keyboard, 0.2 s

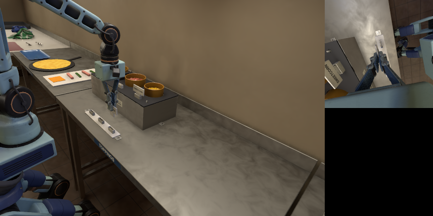R -176 397 740, 0 100 0, -74 0 -67, 3. Base. Camera 509, 4 47 88, 100 -8 0

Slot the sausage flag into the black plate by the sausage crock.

> r25 w37 k1 x3
